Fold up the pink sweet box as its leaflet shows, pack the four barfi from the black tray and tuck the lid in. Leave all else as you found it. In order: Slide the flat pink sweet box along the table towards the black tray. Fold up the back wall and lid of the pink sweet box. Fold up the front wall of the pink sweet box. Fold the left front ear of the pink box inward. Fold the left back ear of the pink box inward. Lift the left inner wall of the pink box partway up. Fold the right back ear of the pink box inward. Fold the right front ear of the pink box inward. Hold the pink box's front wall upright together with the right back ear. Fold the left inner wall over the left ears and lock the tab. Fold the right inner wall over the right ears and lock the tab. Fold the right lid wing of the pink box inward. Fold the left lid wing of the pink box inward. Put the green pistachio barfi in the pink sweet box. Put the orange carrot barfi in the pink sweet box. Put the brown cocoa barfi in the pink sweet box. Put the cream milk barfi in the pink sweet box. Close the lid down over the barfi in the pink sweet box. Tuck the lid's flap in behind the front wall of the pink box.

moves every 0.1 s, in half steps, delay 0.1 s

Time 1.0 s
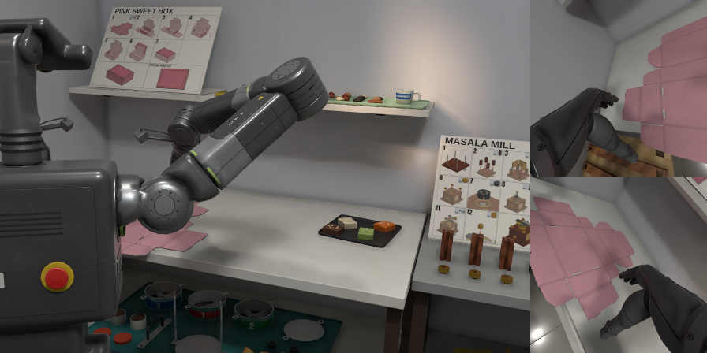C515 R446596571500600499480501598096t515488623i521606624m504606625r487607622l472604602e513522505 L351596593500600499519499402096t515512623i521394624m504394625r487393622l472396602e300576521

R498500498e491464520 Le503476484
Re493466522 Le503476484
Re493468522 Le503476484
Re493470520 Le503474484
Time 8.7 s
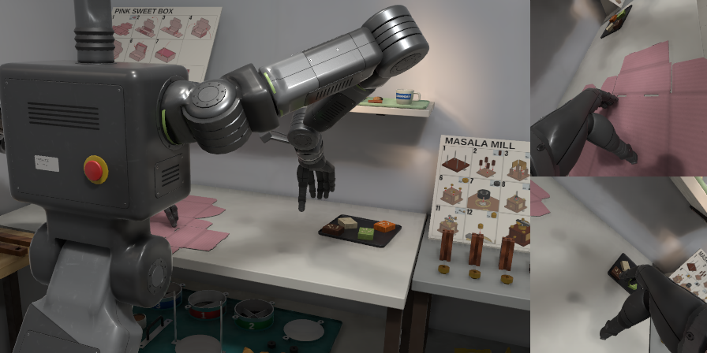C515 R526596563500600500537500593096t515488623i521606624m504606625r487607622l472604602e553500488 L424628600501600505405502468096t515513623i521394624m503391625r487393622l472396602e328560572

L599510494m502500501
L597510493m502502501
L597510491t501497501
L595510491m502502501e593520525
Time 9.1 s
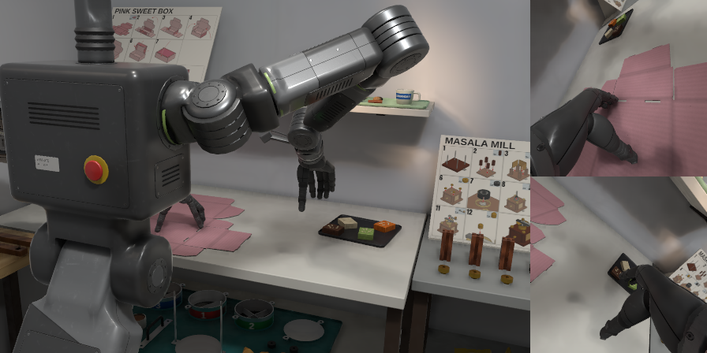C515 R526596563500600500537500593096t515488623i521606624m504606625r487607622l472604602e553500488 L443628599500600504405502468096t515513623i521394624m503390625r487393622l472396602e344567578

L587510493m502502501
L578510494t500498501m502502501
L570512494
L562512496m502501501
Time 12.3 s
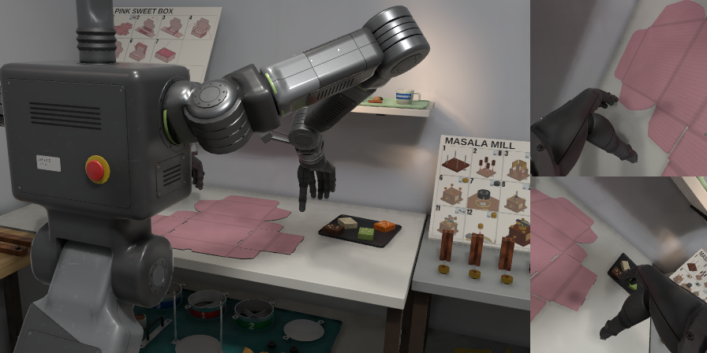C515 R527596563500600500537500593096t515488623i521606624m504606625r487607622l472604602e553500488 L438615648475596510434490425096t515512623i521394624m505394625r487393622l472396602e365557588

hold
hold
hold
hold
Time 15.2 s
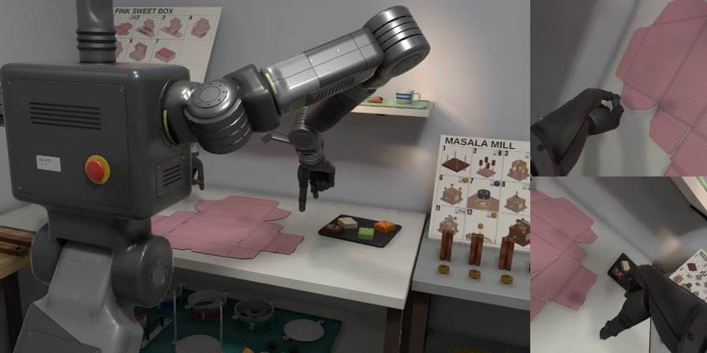C515 R527596563500600500537500593072t515488623i515605624m506543578r490540569l479538565e553500488 L438614648474596511435491425000t532422594i528394624m505460564r490463559l478462554e365557588

Rl501500498
Rr500500498l500501497
Rr500500498l500501497
R502498496l500500499
R508496492498498498500l500500499
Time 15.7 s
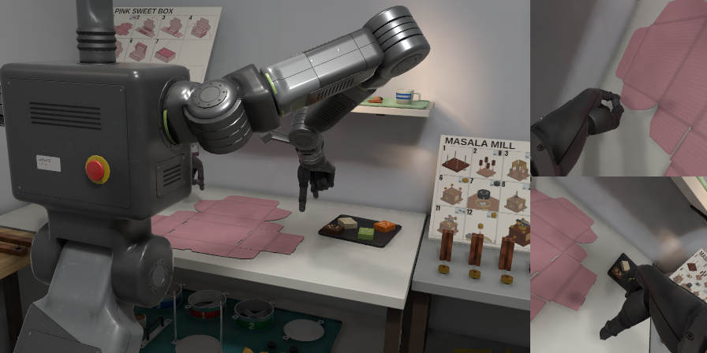C515 R527596563500600500537500593072t515488623i515605624m506544575r490540567l479539560e553500488 L438614648474596511435491425000t532422594i528394624m505460564r490463559l478462554e365557588

R519492487498496494500
R529488482498494492500
R538488474497494490500e506498460
R546486469495492488500e509502452
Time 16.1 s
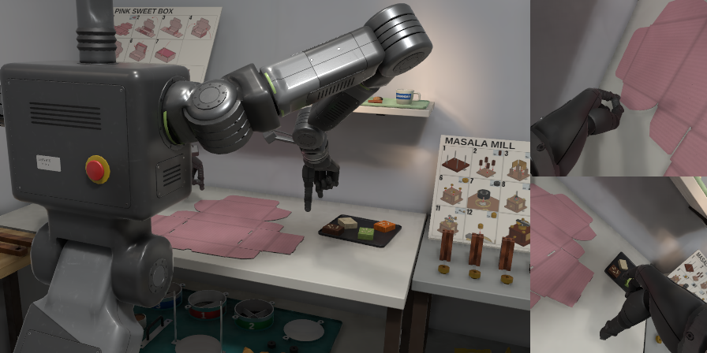C515 R531595561503600499535500594072t515488623i515605624m506544575r490540566l479539559e553499484 L438615648474596511435491425000t532422594i528394624m505460564r490463559l478462554e365557588

R552486463493490488500e509504442
R557488457495488488500e508508432
R557492451495488488500e506516426
R555494449495486486500e506526422
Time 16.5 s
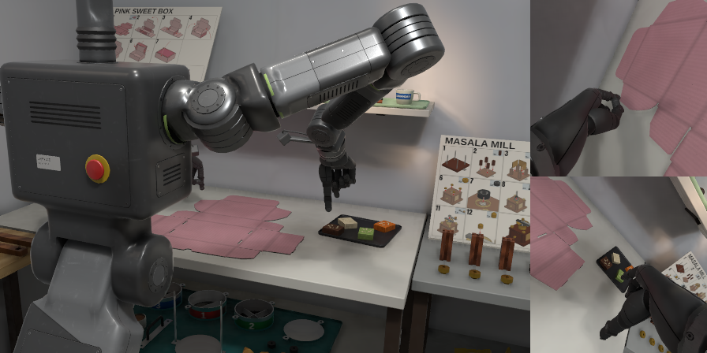C515 R542593554511599495528501596072t515488623i515605624m506544575r490540566l479539559e555500472 L438614648474596511435491425000t532422594i528394624m505460564r490463559l478462554e365557588

R551500449495486488500e507540420
R543510452495486490500e506554424
R530520458496484494500e504572430
R516530467496480496500e504588436
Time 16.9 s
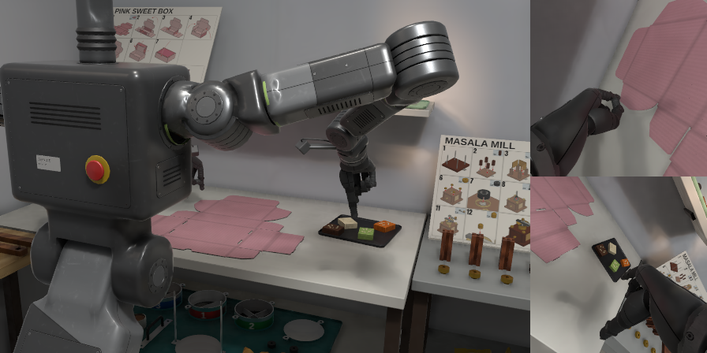C515 R553593544520598494519503598072t515488623i515605624m506544575r490540566l479539559e556508455 L438614648474596511435491425000t532422594i528394624m505460564r490463559l478462554e365557588

R499540480496476496500e503604450
R478546497498472498500e502610468
R457548514500466500500e497614488
R440544531502458498500e496614506
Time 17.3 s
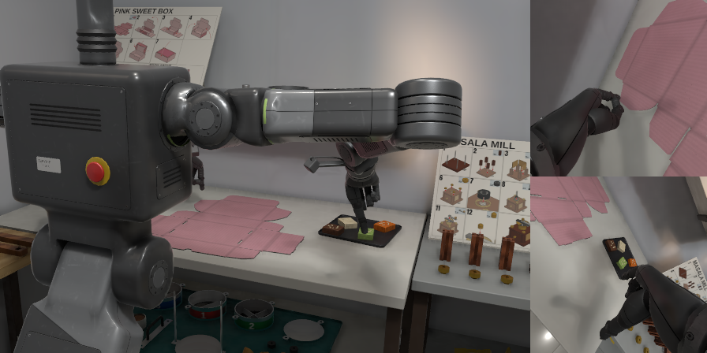C515 R554602540522597495503504600072t515488623i515605624m506544575r490540566l479539559e557528445 L438614648474596511435491425000t532422594i528394624m505460564r490463559l478462554e365558588

R425540548504452498500e495610526
R412528561506448496500e492604544
R400520568508444494500e491594560
R394508570512444493500e490576566
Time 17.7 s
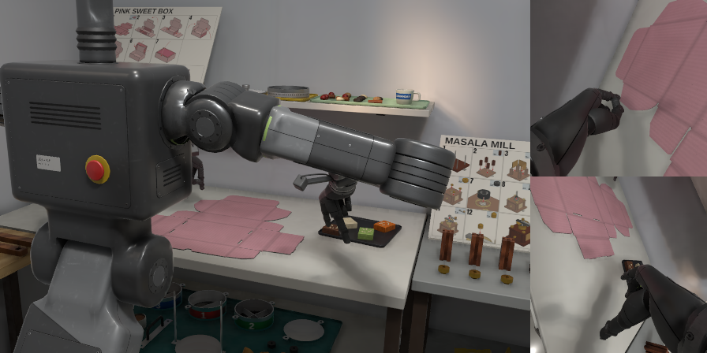C515 R540610549523597505471502596072t515488623i515605624m506544575r490540566l479539559e555551449 L438614648474596511435491425000t532422594i528394624m505460564r490463559l478462554e365557588

R394498570515444491500e488564575
R394490568515444489500e485554579
R398484560515448487500e485542579
R405480553515452487500e486530573
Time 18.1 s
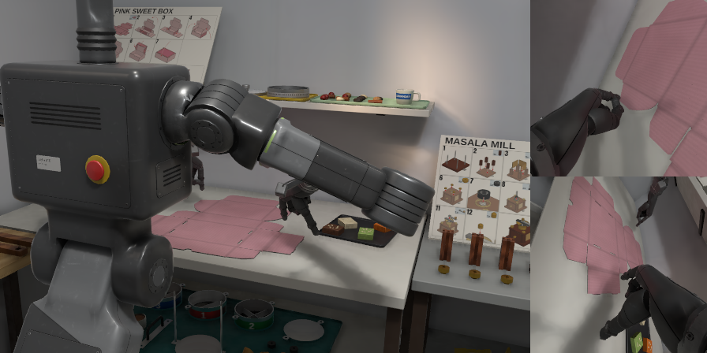C515 R518611564524594523436498577072t515488623i515605624m506544575r490540566l479539559e553565465 L438614648474596511435491425000t532422594i528394624m505460564r490463559l478462554e365557588

R415480543515456487500e486522567
R430478534513462489500e489512559
R440482527511470491500e489508549
R455484519508478492500
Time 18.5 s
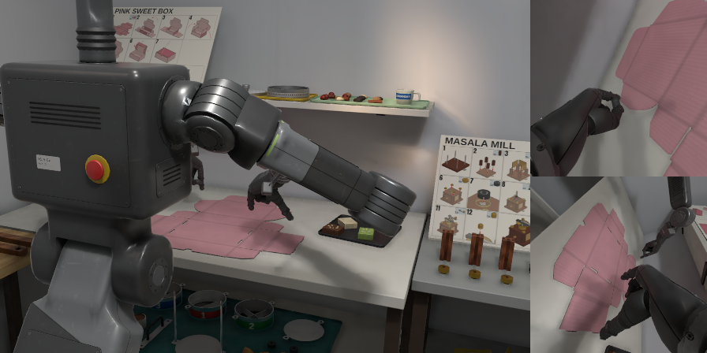C515 R501607575523589539415499553072t515488623i515605624m506544575r490540566l479539559e550570479 L438615648474596511435491425000t532422594i528394624m505460564r490463559l478462554e365557588

R469488512506484494500
R486494503
hold
hold
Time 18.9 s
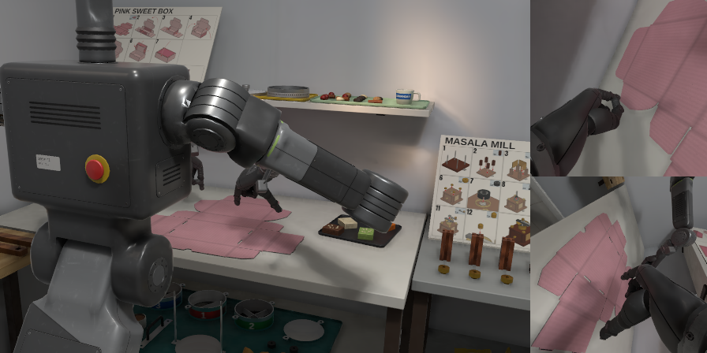C515 R494605578521586545409500542072t515488623i515605624m506544575r490540566l479539559e549571484 L438615649474596511435491425000t532422594i528394624m505460564r490463559l478462554e365557588

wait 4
R498496498
hold
R498496498
hold
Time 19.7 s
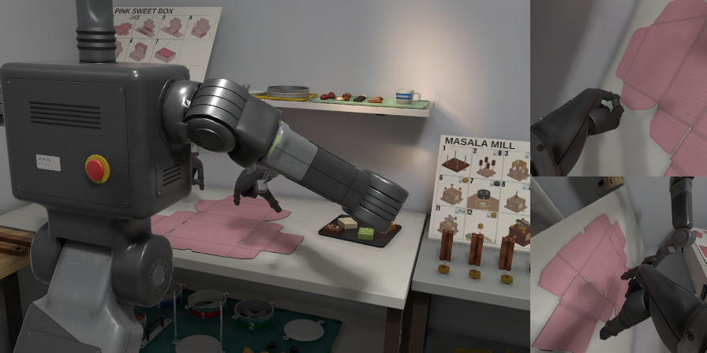C515 R494605578521587545409500542072t515488623i515605624m506544575r490540566l479539559e549571484 L438614648474596511435491425000t532422594i528394624m505460564r490463559l478462554e365557588

hold
hold
R498498498
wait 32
R485500561504496498500t500503501i500493502
R471504623508494496500t500505502
R463508650510492497500
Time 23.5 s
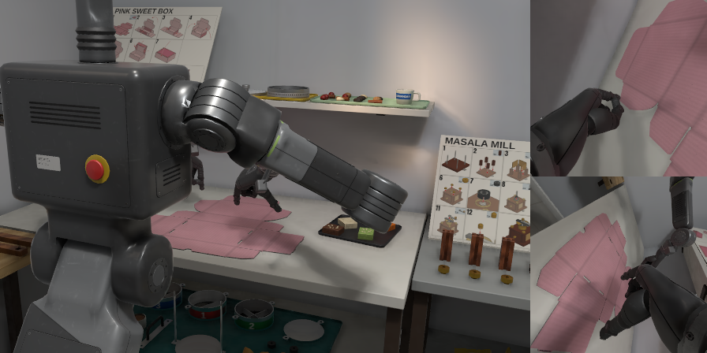C515 R494605581521586546409500542071t515488623i515604624m506544575r490540566l479539559e548572487 L438614648474596511435491425000t532422594i528394624m505460564r490463559l478462554e365557588

R466512638510494497500t500505500
R471518623510494497500t500506501i500494501m500500499
R474520607510494497500t500502500i500499500 L498496496
R479524591510496497500i500501500
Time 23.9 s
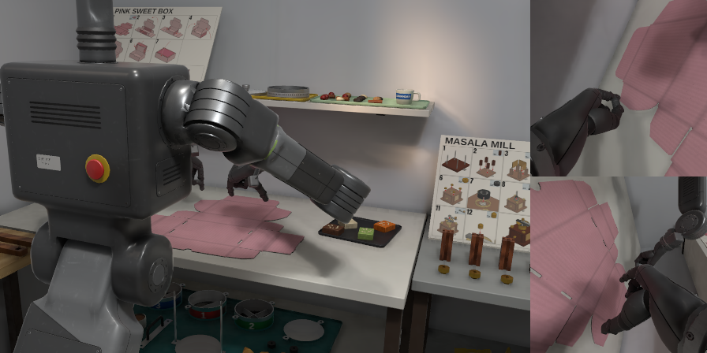C515 R487608611520583552407499537060t515496624i515597626m506544574r490540566l479539559e535575510 L438615649474596510435491425000t532422594i528394624m505460564r490463559l478462554e365557588

R482528577508496496500i500503499
R487534561m500500501
R489536547504498498500
R494540528 L496500498
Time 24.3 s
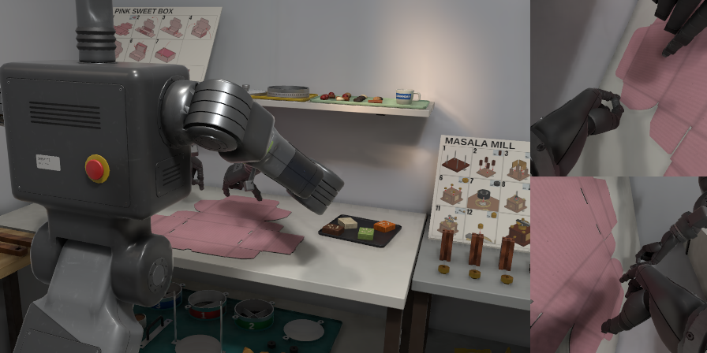C515 R483614627520580556406500534060t515496625i515598625m506544574r490540566l479539559e524575522 L438615649474596511435491425000t532422594i528394624m505460564r490463559l478462554e365557588

R497544512504500500500 L488504499500498502500
R500548502 L460518506503496512500
R500548498 L437528510507494518500
R500540498 L448524507507496514500
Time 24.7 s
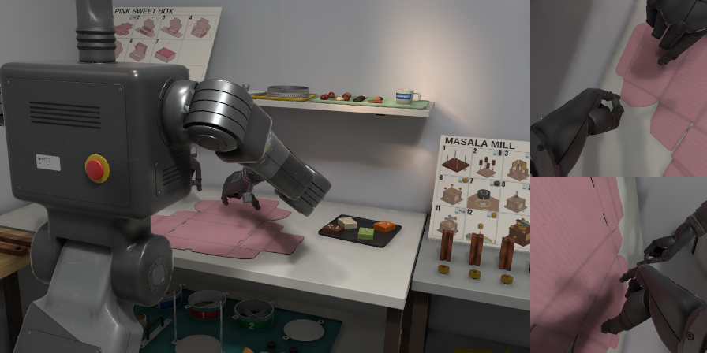C515 R482623632520579558406499534060t515496625i515598625m506544575r490540566l479539559e519578524 L434616649472595511436489424000t532422594i528394624m505460564r490463559l478462554e364558588

R500524498 L478508501504498506500
R500512498t501500500
hold
Rt503502501
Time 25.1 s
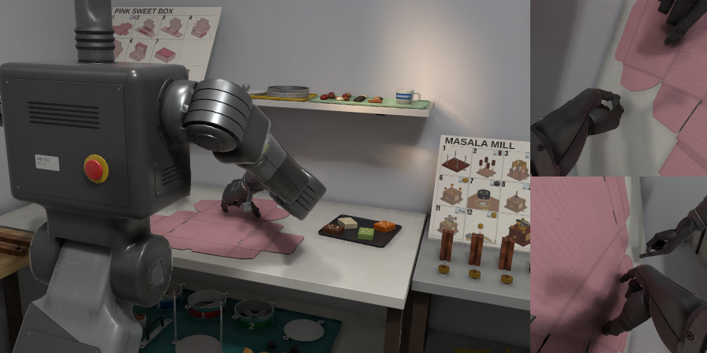C515 R482628632521579558406499534062t513494624i514598625m506544575r490540566l479539559e517579524 L427619650465593513438488422000t532422594i528394624m505460564r490463559l478462554e361559587

hold
Rt504503501i502501501
Rt505503501
hold
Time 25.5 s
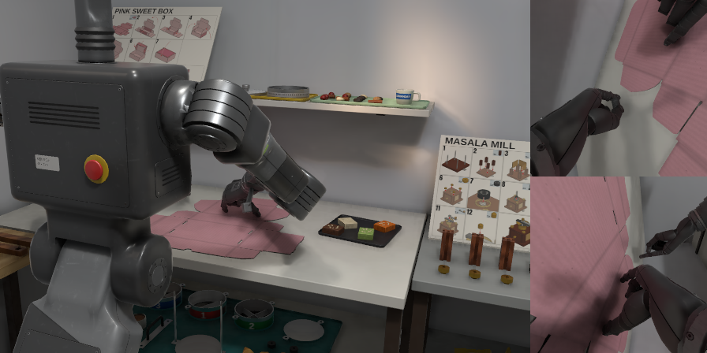C515 R482628632520579558406499534063t512494624i514598625m506544575r490540566l479539559e516579524 L427619650465593513438488422000t532422594i528394624m505460564r490463559l478462554e362559587

Rt504503501 L502496498
Rt503511502i501492502m500500498r500501499l500500499
Rt503522503i502481503m500500497r500500497l501500497
Rt503531502i502471502m500500497
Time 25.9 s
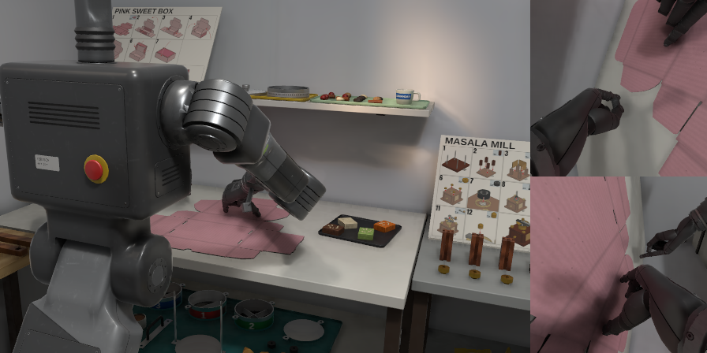C515 R482628632521579558406499535062t513494624i514598626m506544574r490540566l479539559e516579524 L427619650465593513438488422000t532422594i528394624m505460564r490463559l478462554e362558587

Rt504527501m500500497r500500497l501501497
Rm500500497r500500497l501501497
Rt504502500i502494500m500500497r500500497 L502510498
Rt504492500i502501499m500500497r500500497l500500498 L506532498
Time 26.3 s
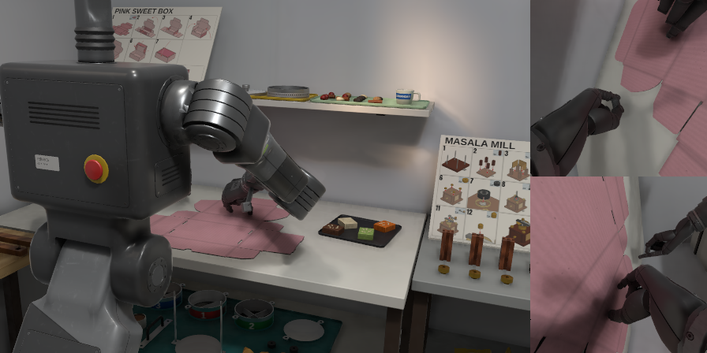C515 R482628633520578559406498534027t511520626i513580628m506544570r490540562l479540555e516579525 L427619651465593513438488422000t532422594i528394624m505460564r490463559l478462554e362558587

R506512492496500498500t504487500i502506499m500500497r500500497l500500498 L508542496
Rt504484500i502509499m500500497l500500498 L510532497
Rt504486500i502510500m500500497r500501498l500501499 L508514496500500500500
R502512494t504489499i502510499m500501499r499502500 L508504496
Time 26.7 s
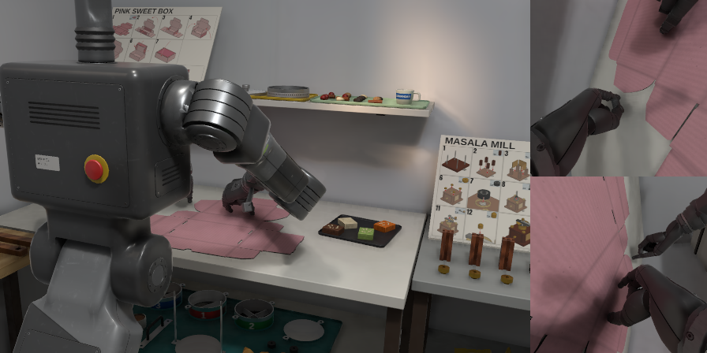C515 R482628632520578559406498534037t511511626i513583627m506544566r490540558l479540553e517579524 L429626650465593513438487422000t532422594i528394624m505460564r490463559l478462554e364562586

Rt504492499i502509499m500500501r499502501l500501501 L508502494498500496500i502496498
Rt504493499i502508499m500500503r500501503l500500502 L508502494496500492500i502496497e496496502
Rt504494500m500499504r500500503l500499503 L506502494493500484500i503495497
Ri502504500m500500504r500499503l501499503 L502504498489500477500i503495496
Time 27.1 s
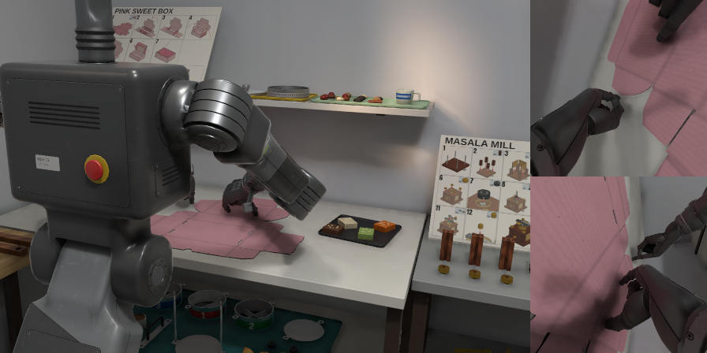C515 R482628632520578559406499534051t511502625i513592626m506544566r490542559l478541553e516579524 L430627650468594512438489422000t532422594i527394624m505460564r490463559l478462554e364562586

Rt505496500i503504500m500500503r500499503l501499503 L496506500486500471500
Rm500500503 L494506502484500467500i503495495
Rt504501500i502499500m500500501 L496508500484500465500i503495495
Rt504503501i502497501m500500498r500501498l500501499 L498506500484502465500
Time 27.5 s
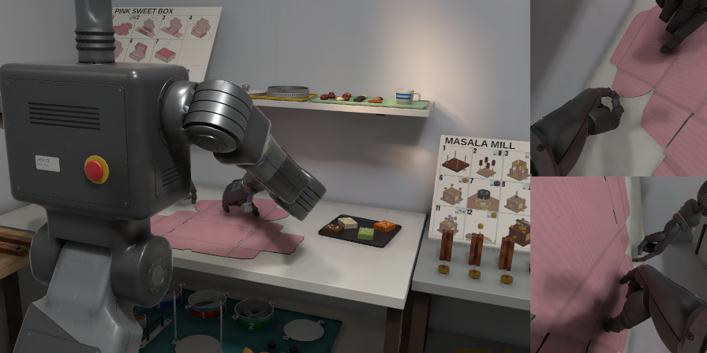C515 R482628632520578559406499534055t511499625i513595626m506544571r490540563l479539557e516580524 L430628650486599503437494423000t532422594i528391621m505460564r490463559l478462554e359563585

Rm500500497r500500497l500500498 L498506500484502465500i504492496
R502508494t504502501i502499501m500500497r500500497l500500498 L500504500482502465500i504491496
Rt504503500i502498500r500500498l500500498 L500506500482502463500i503497500
Rt504508501i503494501m500500498r500501498l500501498 L500506500482502463500i503500501
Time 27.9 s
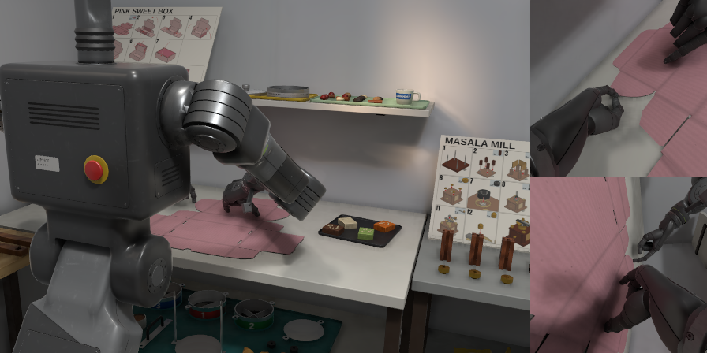C515 R482628632520578559406499534055t511498625i512593627m506544568r490541561l479540555e517580524 L430630650510599491436500423000t532422594i528387618m505460564r490463559l478462554e355566582

Rt504512501i503490501m500500497r500501498 L500506500484502465500
Rt504509501i503493501r500501498l501501498 L502504498488502471500
Rt504504501i503497501m500501498r500501498 L502504496491502479500i503500501
Rt505499500i503500500l500501499 L504500496495502490500i503500501
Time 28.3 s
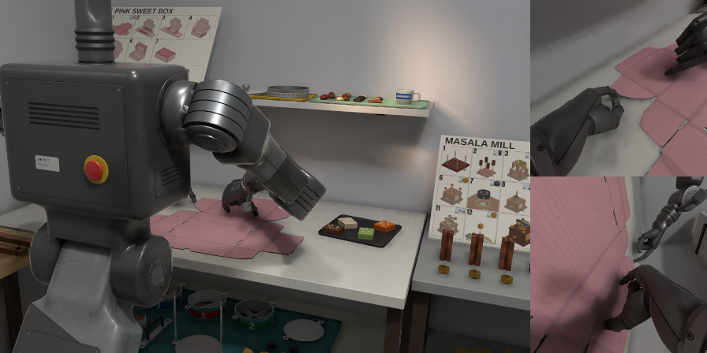C515 R482628632520578559406499534050t511503625i512591626m506544565r490542558l478541553e517580524 L431632650533592480436507423000t532422594i529388619m505460564r490463559l478462554e355572580

Rt505497500i503502500m500500501r499500500 L506496496494502494500i503501501
Rt504496500i502503500m500499502r500499502l500499502 L508492494493502490500
Rt504496500i502504500m500499504r500499503l501499503 L511486491489500483500i503501500
Rt504496500m500500504r500499503l501499503 L511480487489500479500i503501500
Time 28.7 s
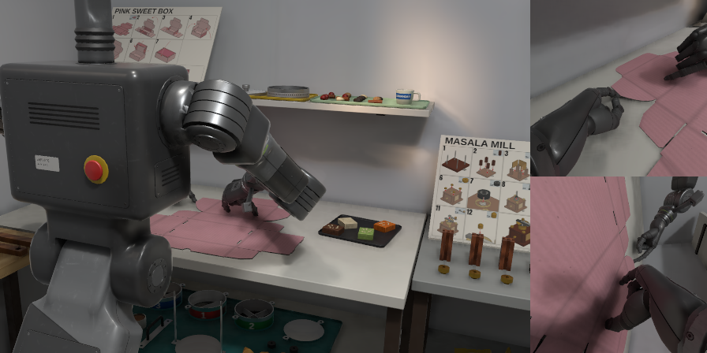C515 R482628632520578559406499534051t511502625i513591626m506544566r490542558l478541553e517580524 L431631650541588476437508423000t532422594i529389621m505460564r490463559l478462554e357573579

Rt504496500i502504500r500500503l500499503 L519478483489498481500
Rm500500503r500500503 L525484479491496487500i499500501
L532492474490496491500i498500501
Rt505501500i503498500 L532500474494498494500
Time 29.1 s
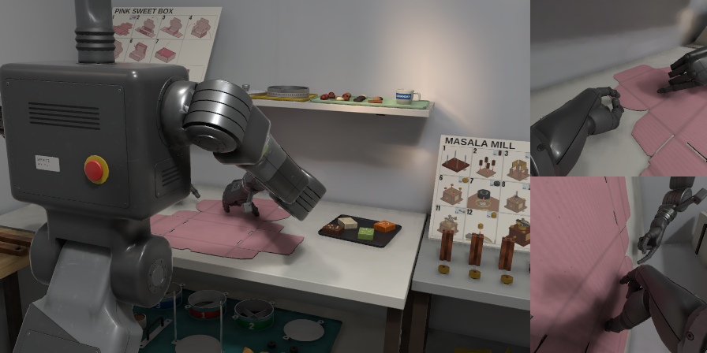C515 R482629632520578559406499534055t510499625i512595626m506544570r490541562l478540556e517580524 L435628647552580471440510421000t532422594i531390621m505460564r490463559l478462554e356576577

Rt505508501i503491501m500500499r500500499 L525504481498498496500i499500500
Rt505517501i503482501m500500497r500500497l501501498 L515502489
Rt505515502i503484502 L494500498500500502500e496492502
Rt505507501i503492501m500500497r500500497l501501498 L471502508502500506500e488488505
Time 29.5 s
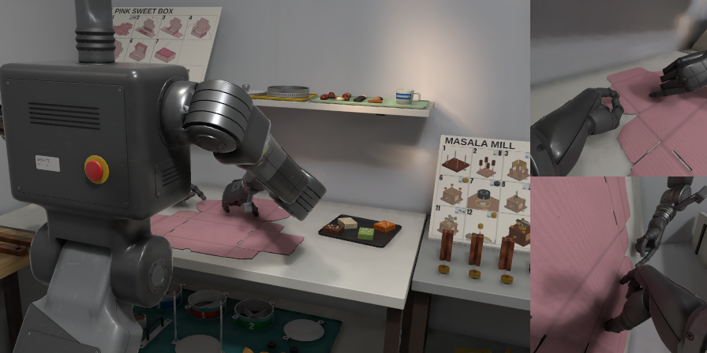C515 R482628632520578559406499534051t511502625i513592626m506544570r490541562l478540556e517580524 L440628643555578470441510420000t532422594i529390621m505460564r490463559l478462554e357578576

Rt504498500i502501500m500500497r500500497l500501498 L457504516503500510500e486486505
Rt504495500i502504500m500500497l500500498 L457508514505500512500e486490503
Rt504493500i502506500m500501498r500501498l500500498 L469504510503500510500
Rt504492499i502507499m500501500r500501500l501500500 L486502503
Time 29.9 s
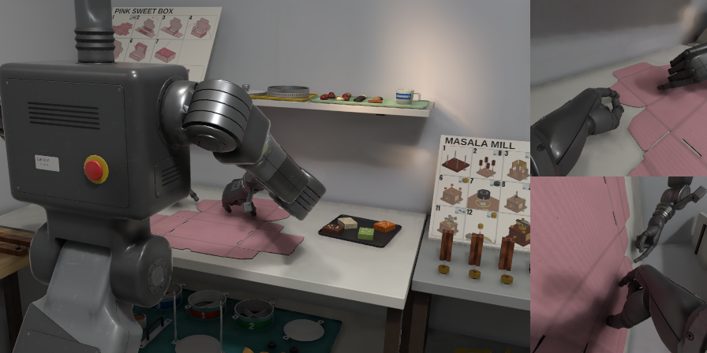C515 R482628632520578559406499534043t511508626i513587627m506544566r490541558l479541553e516579524 L433630646550582471441508420000t532422594i529390621m505460564r490463559l478462554e354575577

Rt504493499i502507499m500500502r500500502l500500502
Rt504494499i502507499m500499504r500499503l500499503
Rt504495500m500499504r500499503
Rt504495500m500500503r500500503l500499502 L498496500502500500500
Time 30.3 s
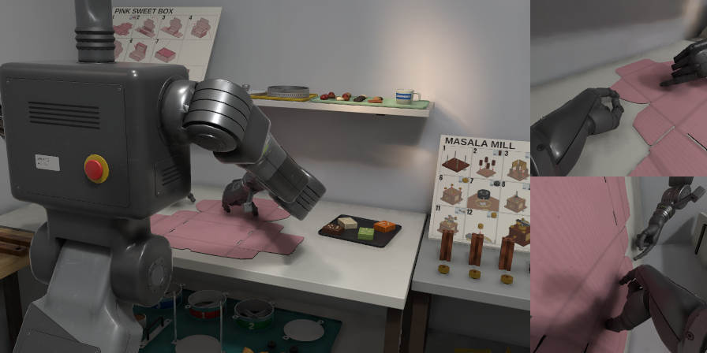C515 R482628632520578559406499534052t511502625i513593626m506544567r490541560l478540554e516579524 L431630646548583471441507420000t532422594i529390621m505460564r490463559l478462554e353574577

Ri502504500m500500503l501500502 L488488503
Rr500500502 L478478507
Rm500500502l500500502 L482476507502500502500
Rt505501500i503498500l500500501 L492480504504500506500
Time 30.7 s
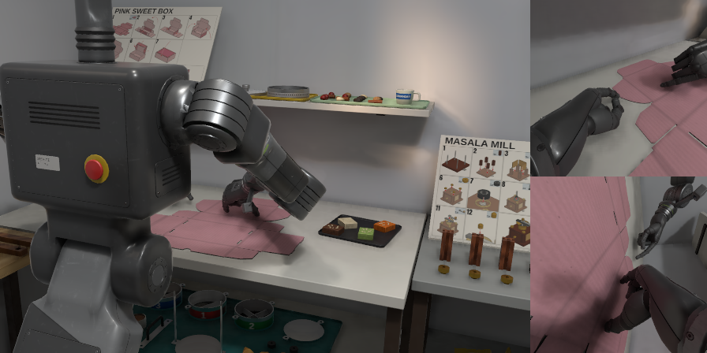C515 R482629632520578559406499534056t510499625i512596626m506543571r491541563l479540557e516579524 L428628647548583472441507420000t532422594i529390621m505460564r490463559l478462554e352574577

Rt505506501i503493501m500500498r499500499l500500499 L500484500505502512500
Rt505512501i503488501m500500497r499500497l500500498 L504484500509502519500
Rt504508502i502491502m500500497l501500498 L506484500511502523500
Rt504504501i502496501m500500497r500500497l501501498 L506484500513502527500
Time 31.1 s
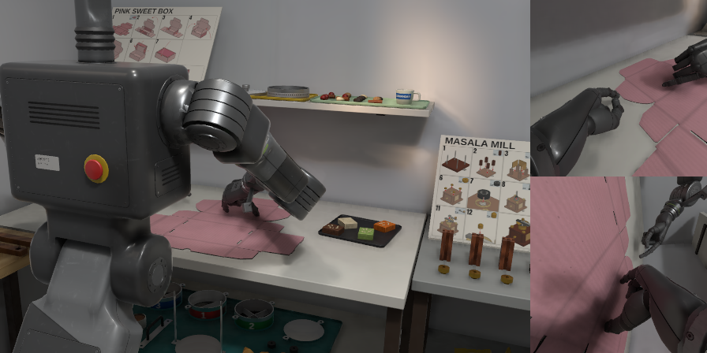C515 R482628632520578559406499534055t511500625i513595626m506544570r490541562l479540557e516579524 L427625648541588475440506420000t532422594i529390621m505460564r490463559l478462554e350570578

Rt504499500i502499500m500500497r500501497l501501498 L506484500514504529500
Rt504498500i502501500r500501498l500501498 L508486500516504533500
Rt504497500i502502500m500501500r500501500 L508486502518504535500
Rt504496500i502503500m500500502r500500502l500499501 L510486503520504535500
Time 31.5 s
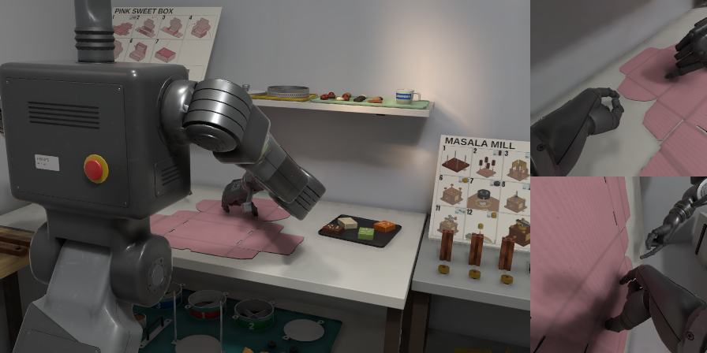C515 R482628632520578559406499534052t511502625i513593626m506544567r490541559l479541554e516579524 L427623649522596484437501422000t532422594i529390621m505460564r490463559l478462554e350565581

Rm500500503r500499503l500499502 L508490500520504535500e519470521
Rt504496500m500500503r500499503l501499503 L510490501518502535500e523476517
Ri502503500m500500503 L508492500518502535500
Rt504496500r500500502 L508494500516504535500
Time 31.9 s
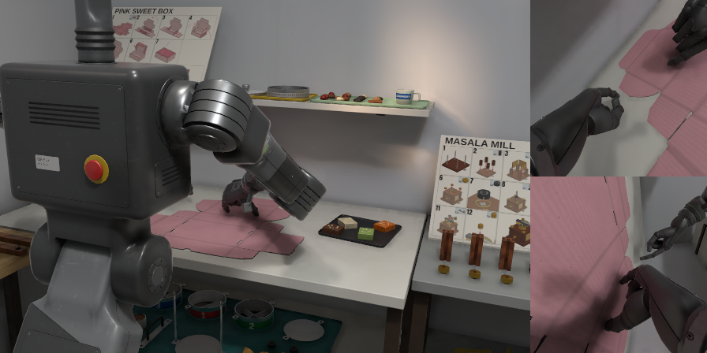C515 R482628632520578559406499534054t511500625i513594626m506544569r490541562l478540556e516579524 L428621650498600497436496423000t532422594i529390621m505460564r490463559l478462554e353559585

Rt504498500l500500501 L508494500516504531500
Rt504502500i502498500 L506494500515502527500
Rt505507501i503493501m500500497r500500498l500500498 L506494500513502523500
Rt505508501i503492501r500500497 L504494500509502521500
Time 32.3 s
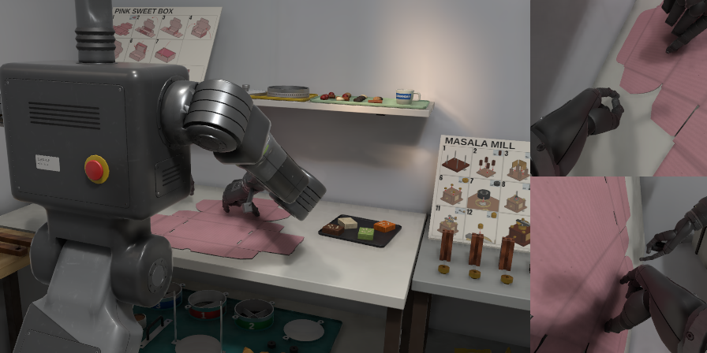C515 R482628632520578559406499534056t511498625i512595626m506544571r490541564l479540557e516579524 L428620651476597508436490424000t532422594i529390621m505460564r490463559l478462554e359558587

Rt504506501i502494501m500500497 L504498498507502514500
Rt504502501i502497501m500500497r500500497l501501498 L504502498506500508500
Rt504500501i502499501r500501498 L506522496502500504500
Rt504499500i502500500m500500499r500501499l500501499 L510540495
